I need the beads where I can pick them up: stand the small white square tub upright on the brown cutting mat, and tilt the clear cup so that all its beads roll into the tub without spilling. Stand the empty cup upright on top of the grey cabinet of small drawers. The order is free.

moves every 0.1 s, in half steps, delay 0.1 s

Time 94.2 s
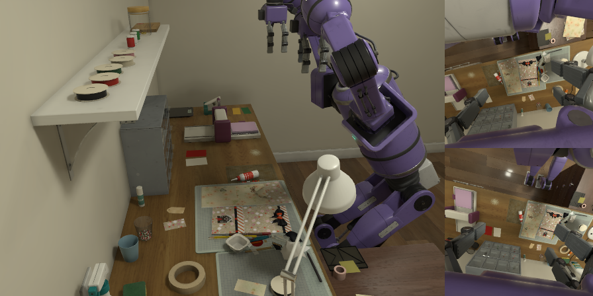C526 R550574618500600500507500400128e597549678 L568576546500600500507500400128e580556474

hold
R500506500 L500506500
R498518500e492520502 L498518500e494520500
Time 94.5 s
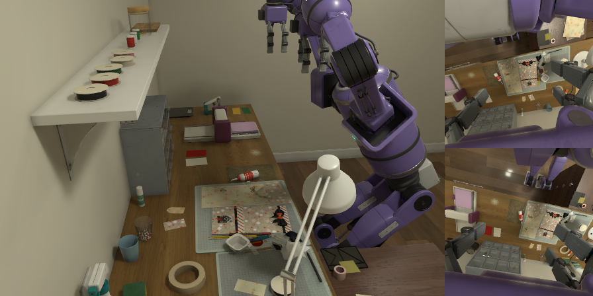C526 R550575617500600500507500400128e597549678 L568576546500600500507500400128e580556474

R496534500e488538502 L496534500e490538500
R496546500500500498500e486548506 L496546500500500498500e488546498
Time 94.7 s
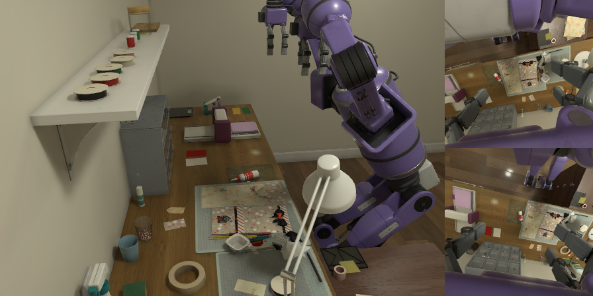C526 R549580617500600500507500400128e596553678 L568581546500600500507500400128e578560474

R498554500e486548510 L498552500e488546494
R500548500e490544508 L500546500e490544496
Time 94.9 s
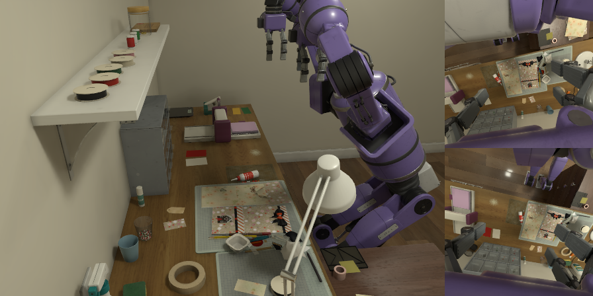C526 R549585618501600500507500400128e594559679 L567586546501600500507500400128e577565473

R502538500e492542504 L500540500e490542498
R502536500e492542504 L502540500e488542500
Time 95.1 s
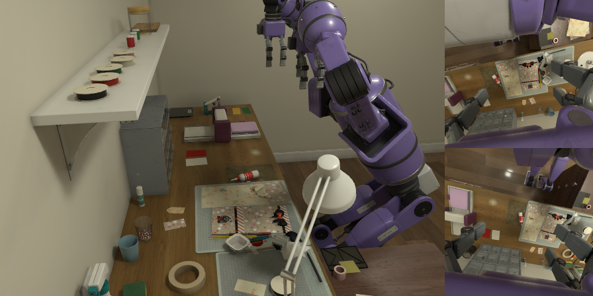C526 R549589617501600500507500400128e593563680 L567591546501600500507500400128e576570473

R500538500e490544504 L496542500e484544499
R500536500e490544504 L490542500500500498500e484544501
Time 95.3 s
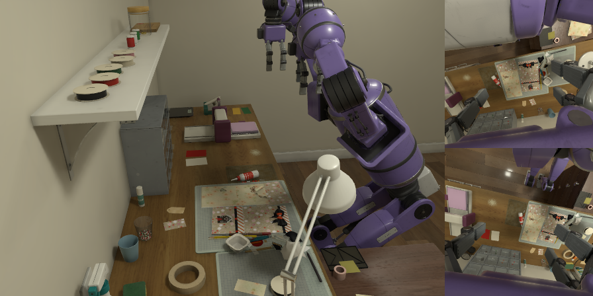C526 R550594617501600500507500400128e592568680 L567595546501600500507500400128e574575473

R502526500e494540500 L490532500e486540502
R504510500500500502500e498522498 L496514500500500498500
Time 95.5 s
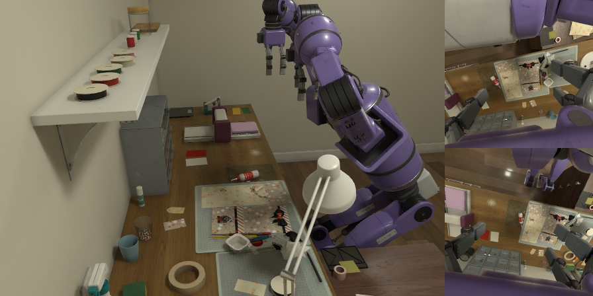C526 R550597618501600500507500400128e591573680 L566599546502600500507500400128e573579473

hold
R502498500
